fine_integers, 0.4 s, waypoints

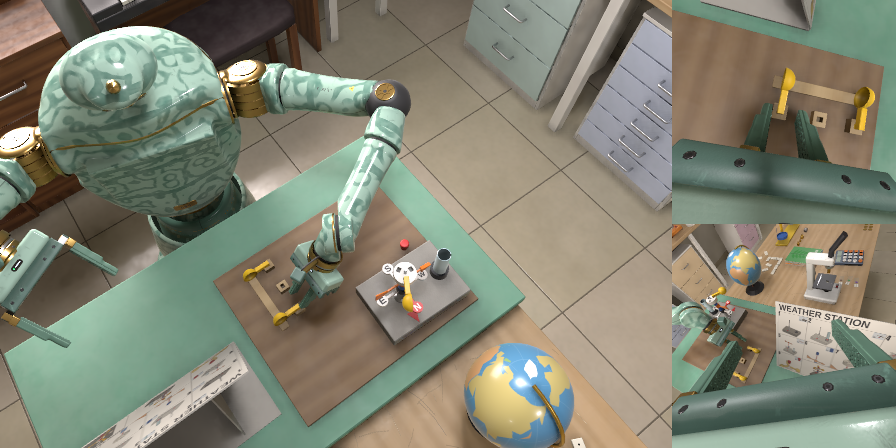R 567 -115 438, 57 58 -57, 71 -70 0, 110. L 538 195 81, 14 -51 -85, -97 -26 0, 29. Camera 952 169 1201, -44 13 -89, 35 94 -4
56665,-11482,43765,-23146,-9689,-12028,11000,53808,19505,8053,21684,-16614,6222,2897

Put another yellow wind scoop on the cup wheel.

56697,-11504,43744,-23146,-9682,-12024,11000,54567,17221,4217,21798,-16521,6118,2897
